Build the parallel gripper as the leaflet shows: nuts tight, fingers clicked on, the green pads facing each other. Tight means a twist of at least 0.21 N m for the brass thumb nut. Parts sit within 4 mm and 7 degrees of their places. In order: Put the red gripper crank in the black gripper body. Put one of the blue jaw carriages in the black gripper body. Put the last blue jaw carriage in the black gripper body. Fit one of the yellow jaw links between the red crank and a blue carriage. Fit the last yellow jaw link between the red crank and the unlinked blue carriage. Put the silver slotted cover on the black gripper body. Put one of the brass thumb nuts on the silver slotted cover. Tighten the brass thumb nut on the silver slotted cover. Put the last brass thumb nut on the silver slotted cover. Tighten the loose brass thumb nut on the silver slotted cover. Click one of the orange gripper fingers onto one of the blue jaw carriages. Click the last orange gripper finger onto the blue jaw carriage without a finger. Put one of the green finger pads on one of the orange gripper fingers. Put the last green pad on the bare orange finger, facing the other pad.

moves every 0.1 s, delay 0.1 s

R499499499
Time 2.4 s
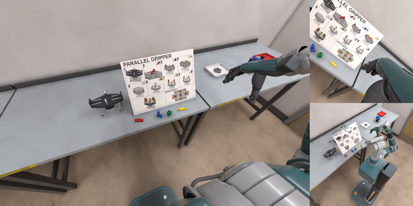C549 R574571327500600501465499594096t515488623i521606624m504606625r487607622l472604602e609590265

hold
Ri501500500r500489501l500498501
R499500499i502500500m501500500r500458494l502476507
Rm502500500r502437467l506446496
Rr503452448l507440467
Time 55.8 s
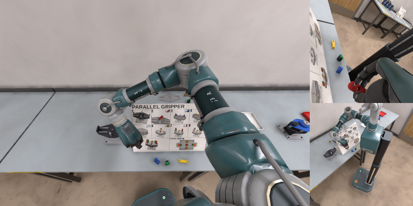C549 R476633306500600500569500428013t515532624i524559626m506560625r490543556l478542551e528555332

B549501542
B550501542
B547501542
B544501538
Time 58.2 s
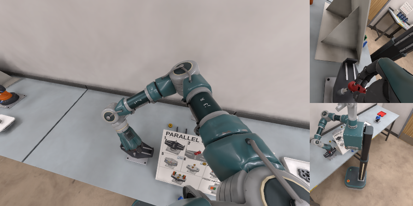C549 R476648306500600499568499427013t515532624i524559626m506560625r490543556l478542551e525563330

hold
hold
hold
R499502499
R499504499
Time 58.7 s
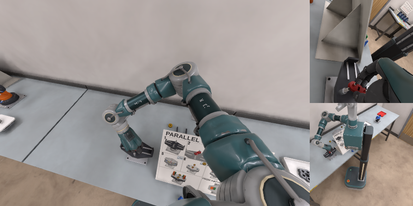C549 R476649306500600500568500427013t515532624i524559626m506560625r490543556l478542551e525564330

R499506499
R499505499
R499505499
R499504499
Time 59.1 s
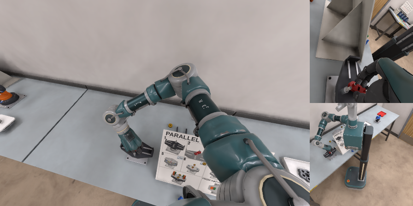C549 R476651306500600499568499427013t515532624i524559626m506560625r490543556l478542551e525565330

R499505499
R500505499
R500504499
hold
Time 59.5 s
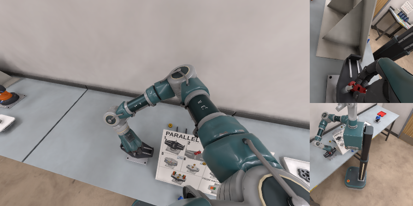C549 R476653306500600499568499427013t515532624i524559626m506560625r490543556l478542551e524566330

hold
Rt502511497i498493498m500496498
Rt501503499i500498499m500499499
Rt500499500i500501500m500501500
Rt500499500i500502500m500501500
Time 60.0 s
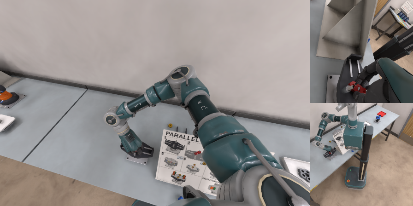C549 R476653306500600500568499427014t515531625i524560626m506561625r490543556l478542551e525567330

Rt500498500i500502500m500502500
Rt500498500i500503500m500503500
Rt500494500i500509500m500506500r500499502l500499501
Rt501493500i500509500r500498504
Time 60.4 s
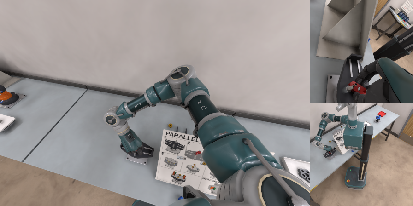C549 R476653306500600500568500427018t515529624i524562626m506563625r490543556l478542551e525567330

Ri500508500r500497505l501498505
Rt500496500i500504499r500499506l500500504
Rt500498500r500500505l500499503
Rt500501500i500499500r500500505l501499504
